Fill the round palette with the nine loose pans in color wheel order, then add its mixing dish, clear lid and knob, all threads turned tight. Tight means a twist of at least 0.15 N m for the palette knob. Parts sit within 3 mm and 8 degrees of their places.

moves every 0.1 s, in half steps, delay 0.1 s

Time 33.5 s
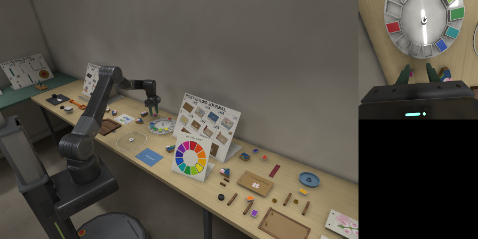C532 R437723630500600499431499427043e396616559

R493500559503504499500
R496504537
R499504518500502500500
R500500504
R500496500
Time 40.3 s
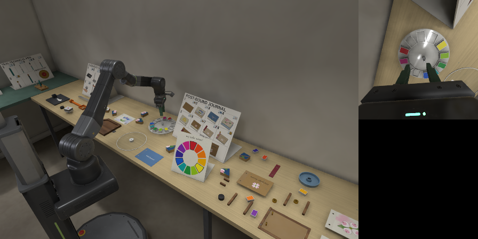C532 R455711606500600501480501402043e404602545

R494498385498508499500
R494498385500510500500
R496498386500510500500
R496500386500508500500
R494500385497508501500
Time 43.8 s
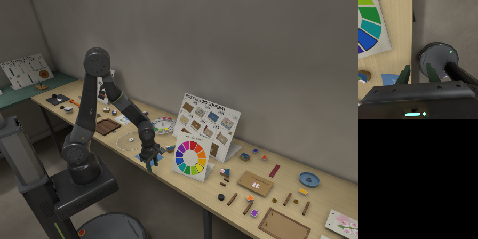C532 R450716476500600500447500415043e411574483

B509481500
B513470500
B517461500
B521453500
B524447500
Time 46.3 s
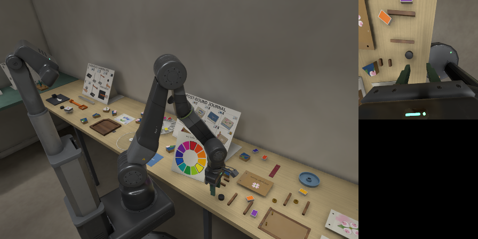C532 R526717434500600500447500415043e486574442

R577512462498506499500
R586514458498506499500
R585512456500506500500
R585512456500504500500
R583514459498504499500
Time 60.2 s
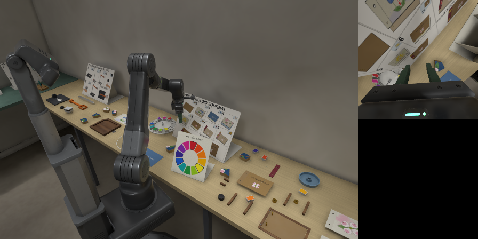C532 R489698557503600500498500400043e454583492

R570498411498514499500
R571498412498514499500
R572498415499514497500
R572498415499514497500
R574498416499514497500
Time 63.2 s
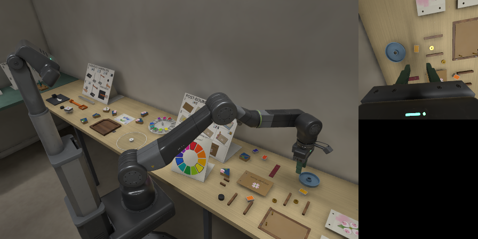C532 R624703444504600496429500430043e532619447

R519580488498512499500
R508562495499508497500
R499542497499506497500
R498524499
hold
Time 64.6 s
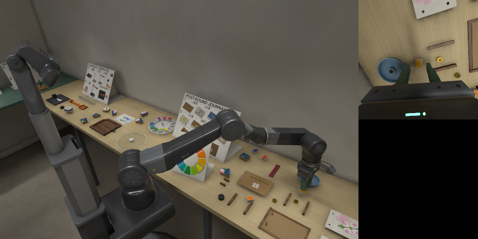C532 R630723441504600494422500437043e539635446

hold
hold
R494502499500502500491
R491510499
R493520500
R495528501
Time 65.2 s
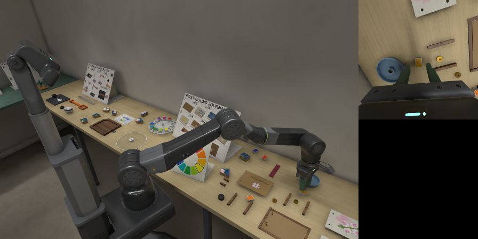C532 R629725441504600494422500438039e539634446

R497532501
R497530501
R498522499
R498512499
R497504501
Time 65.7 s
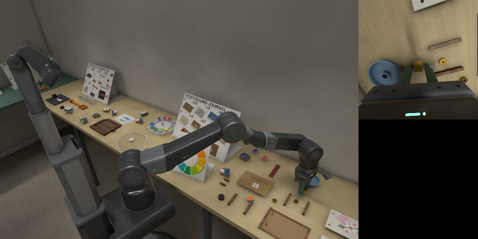C532 R629732441504600494422500438034e541638447

hold
R497498501
hold
hold
R497498501500502500466
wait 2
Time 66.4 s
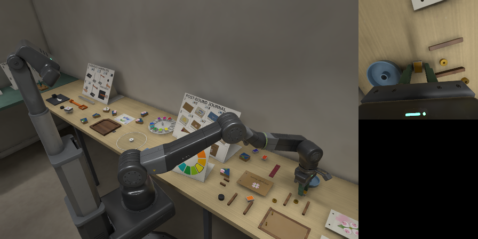C532 R629733441504600494421500438034e541639447

hold
hold
hold
R497484501
R497462501
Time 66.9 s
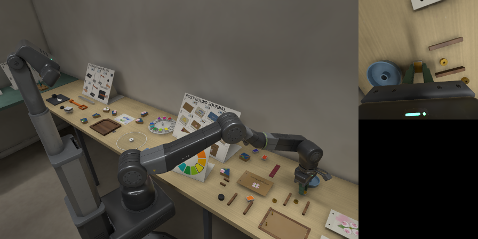C532 R629733441504600494421500439021e541639447

R491432504501498498500
R478408513500496500500
R460404527
R440420546500498500500
R421446558500496500500
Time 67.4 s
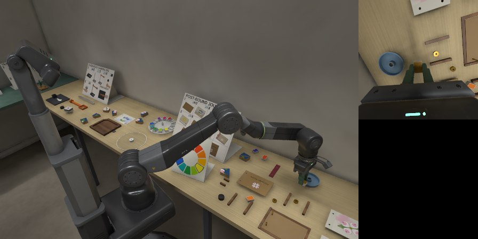C532 R625716444505600495422500437021e535625448

R411470563
R406488567499496502500
R405496569
R405498569500496500500
R405498569
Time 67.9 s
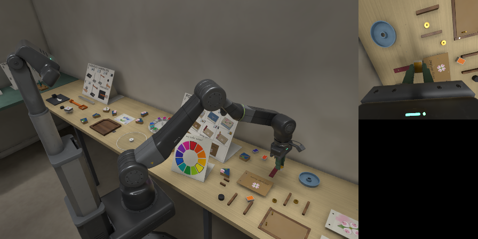C532 R602709460505600494424500435021e520603456

R405498569502498501500
R405498569502496501500
R406498567
R406498567500498500500
R406498567500496500500
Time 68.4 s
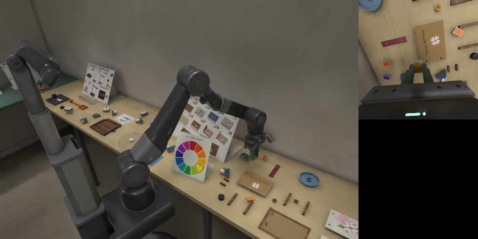C532 R577709479505600495426500433021e504591464

R407498570
R407498570501498503500
R408498568501498503500
R406500567500496500500
R406500567500496500500
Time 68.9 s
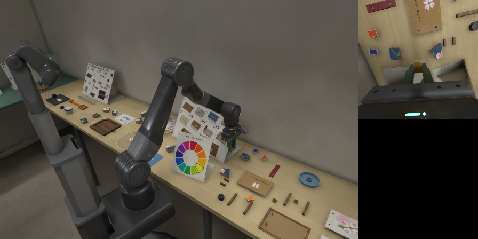C532 R552709497505600495428500431021e490585472

R406500567502496501500
R408498568502496501500
R408498568
R409498569500498500500
R409500569502496501500
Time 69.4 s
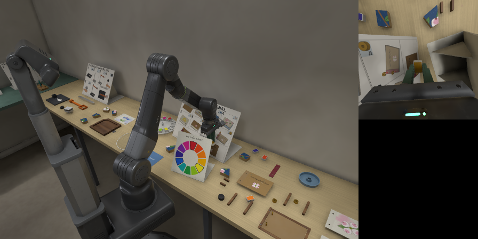C532 R528709515506600495430500429021e475582480

R408500571502496501500
R410498572
R411498570500496500500
R411498570
R412500573502496501500
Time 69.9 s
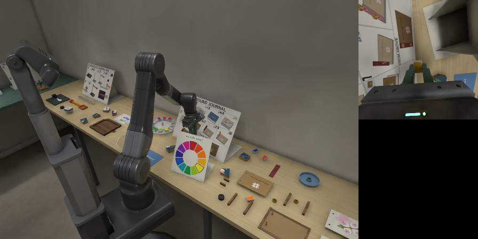C532 R503709535506600495432500426021e462582488

R413500574
R413500574501498503500
R415498575501496503500
R417498576
R420498578500496500500
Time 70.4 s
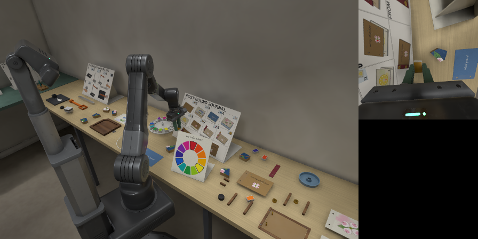C532 R480709555505600495435500424021e450586497

R424498583
R435498589502496501500
R452498595
R487510592502498501500
R527532579500496500500
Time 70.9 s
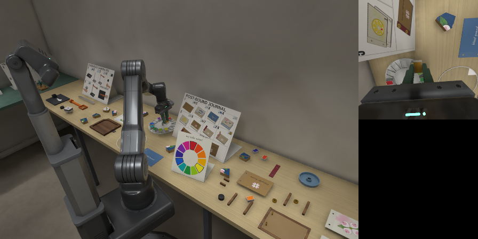C532 R462709578506600495437500422021e440596508

R543554556
R533566531503498499500
R516560512503498499500
R506544501
R501524498
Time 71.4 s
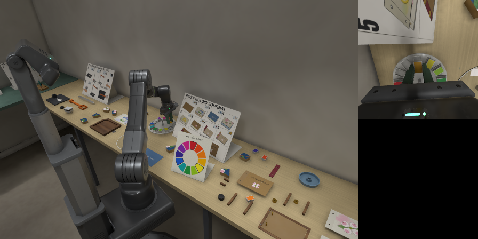C532 R468722592506600495439500421021e444612521

R499508497
hold
hold
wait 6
R503498495
hold
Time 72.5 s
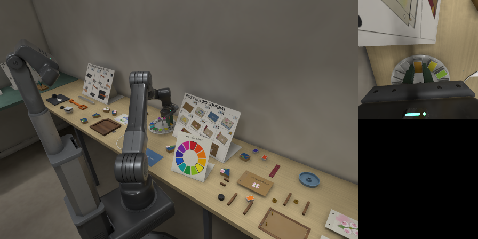C532 R468726592506600495439500421021e444614522

hold
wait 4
R498506499500498500500
R496514500
R496518500
R498514499
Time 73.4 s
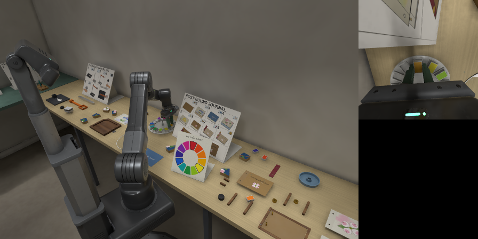C532 R468728592506600495440500420021e444615522

R499512497
R499508497
R499504497
hold
hold
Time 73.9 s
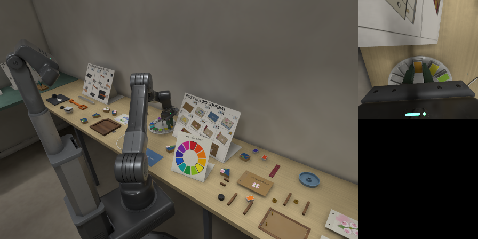C532 R468731592506600495440500420021e444616524

R501500498500500500510
R501500498500500500506
hold
R499500497
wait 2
R499488497
R499472497
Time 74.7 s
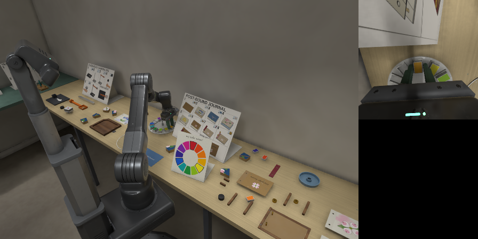C532 R468731592506600495440500420027e444617524

R501470498
R499482497
hold
hold
hold
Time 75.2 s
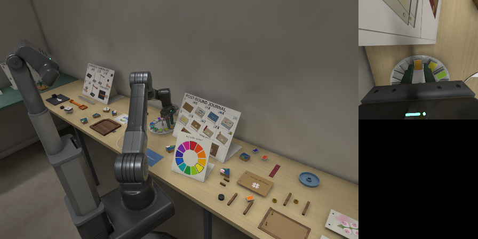C532 R468727592506600495440500420027e444614522

R490488482502492501516
R475478464502484501500
R454478440502478501500
R440486422502472501500
R434492411501468503500
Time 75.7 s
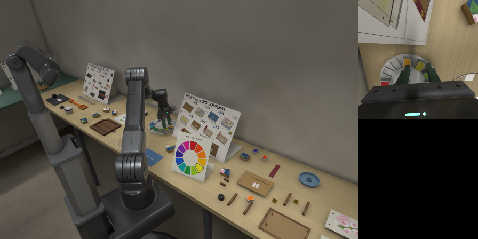C532 R461724583506600497450500413043e441607517

R434496409501468503500
R434498409501468503500
R433498410501468503500
R436498408500468504500
R441500404500468504500
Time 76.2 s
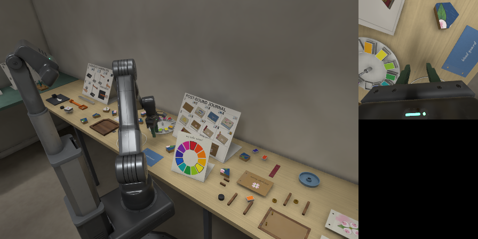C532 R443723559504600500478501402043e432592505

R451500398499468502500
R462498396499468502500
R481498393500468504500
R496500390500468504500
R515500390498468503500
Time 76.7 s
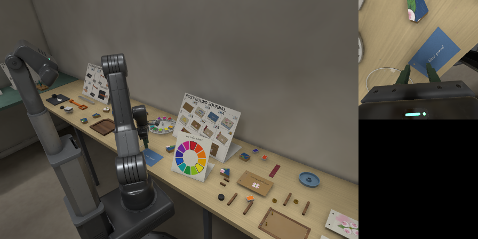C532 R434723532501600501508501400043e426582492

R531498395498468503500
R546498400498470503500
R555500405499470502500
R565500411499468502500
R574500416499468502500
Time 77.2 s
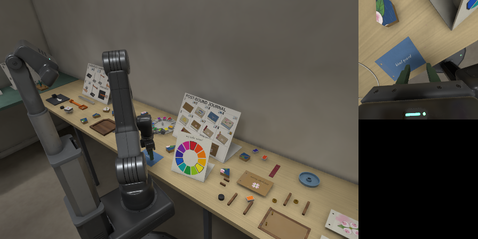C532 R445723505499600500537501407043e431576482

R582500421496468502500
R584500427496468502500
R588498432497468501500
R591498434497468501500
R594500437497468501500
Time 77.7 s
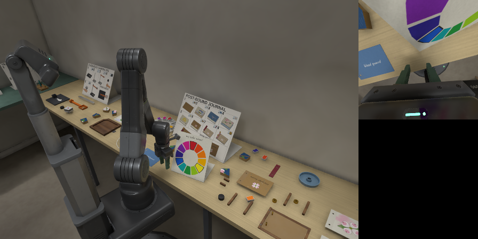C532 R466723486496600498562500422043e448574478

R595500438497468501500
R598500442497468501500
R600500446498468499500
R599500448497468498500
R601500449496468500500
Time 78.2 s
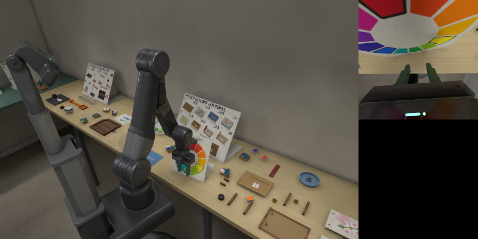C532 R492723470496600496582501443043e469575471

R603500450496466500500
R604498451496466500500
R604498451497468498500
R604500451497468498500
R603498452496468500500
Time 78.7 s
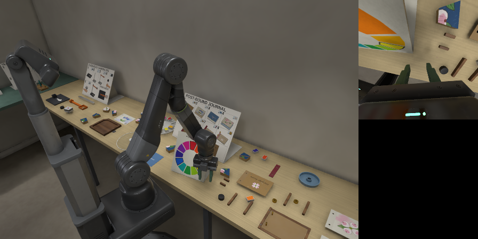C532 R519723457497600492596501471043e486578461

R603498452496468500500
R603498452497468498500
R604500451495468497500
R604498451495468497500
R601498453497468498500
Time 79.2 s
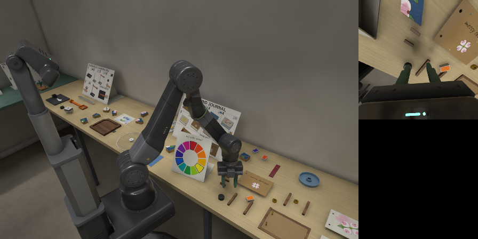C532 R546723444500599489600500500043e499584453

R589500458497472498500
R574502465497478498500
R551502477498484499500
R530502485498490499500
R511500493
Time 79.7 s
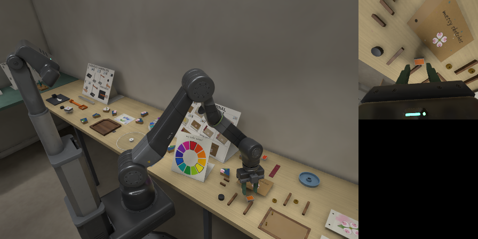C532 R565724435502599487598500521043e509590447

R501500498498498499500
hold
hold
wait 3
R498498503
hold
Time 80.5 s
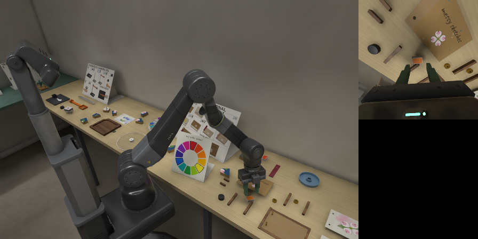C532 R566724435503599486597500522043e510591447

R496498502
hold
hold
R496516500
R494534499
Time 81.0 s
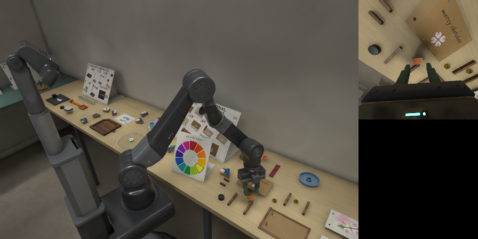C532 R566724435503599486597500522043e510591447

R494540499
R496532500
R497522501
R498512499
R498506499
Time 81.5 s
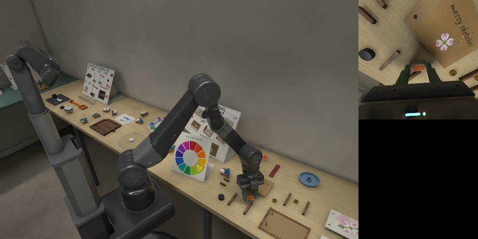C532 R565733435503599486597500522043e515596448

hold
hold
hold
R499498502501500498460
R499498502501500498460
R497498501500500500460
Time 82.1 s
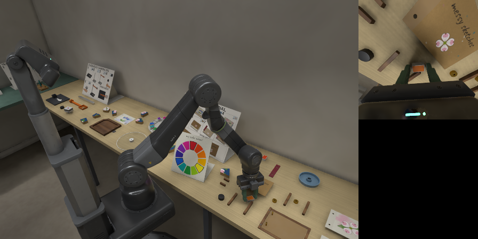C532 R566733435504599487597499522043e516597448

hold
R497498501500500500490
R498498499500500500490
R498484499500500500490
R497462501
R491436504500502500500
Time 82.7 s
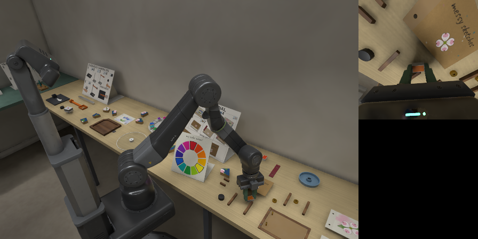C532 R566732435503599487597500522031e515596448

R478410510500504500500
R459406522500504500500
R437420535500504500500
R418446544500504500500
R406470551500504500500
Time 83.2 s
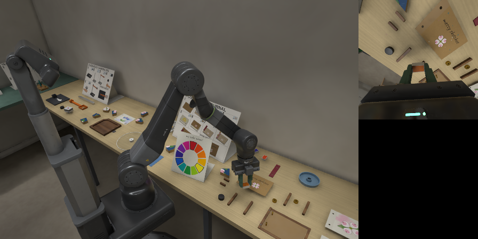C532 R558712439503599487598499520031e498582447

R400488554499504502500
R399498556499504502500
R399500556502504501500
R399500556502506501500
R397500555
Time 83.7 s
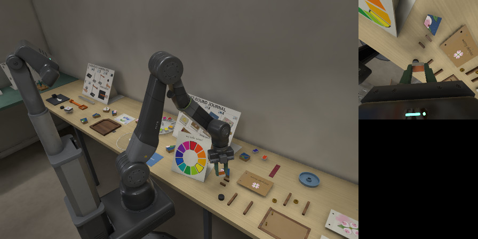C532 R532708454503599486599499516031e480573453

R399500556502504501500
R399500556502504501500
R399500556502506501500
R400500557
R402500558502504501500
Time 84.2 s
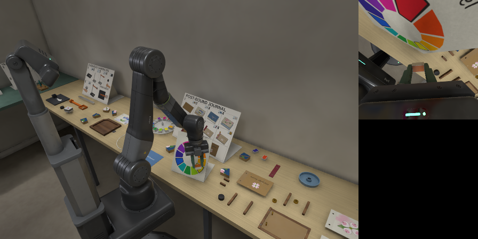C532 R505708468503599486599499512031e464569458

R401500560501504503500
R401502560501506503500
R404502563
R405500564502504501500
R408500568501504503500
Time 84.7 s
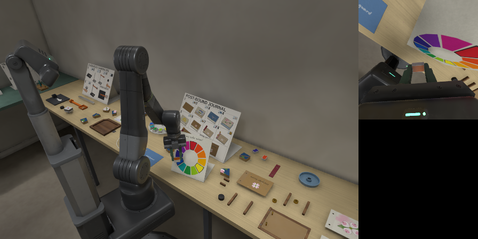C532 R479708484502599486600499508031e450568462

R410500572501506503500
R414500577
R415500579501504503500
R420500583501506503500
R424500587502506501500
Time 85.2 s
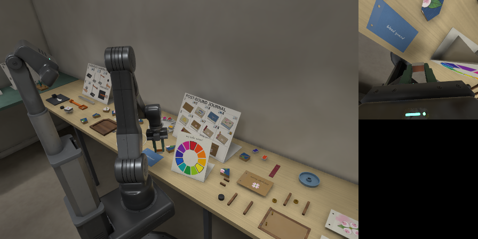C532 R455708503502599485600499504031e438569469

R431500591502504501500
R440502597502504501500
R452502604501504503500
R466500608501504503500
R483498609502506501500
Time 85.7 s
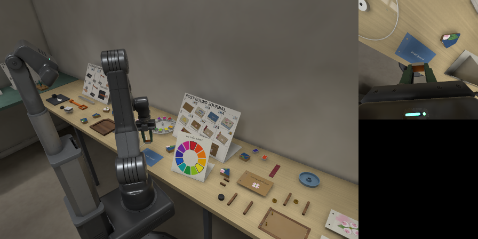C532 R438708527501599486600499500031e430576482

R500498609
R517500608502504501500
R532500606502504501500
R547500601500504500500
R557498595501504498500
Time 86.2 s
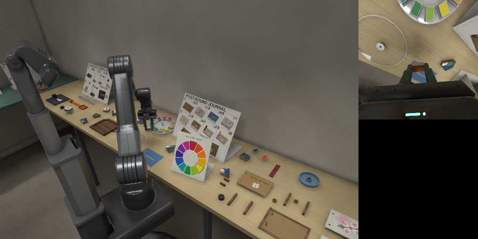C532 R439708557499599486600500496031e431587498

R565498590503504499500
R570498586503506499500
R572500586
R572502585500504500500
R570514582500504500500
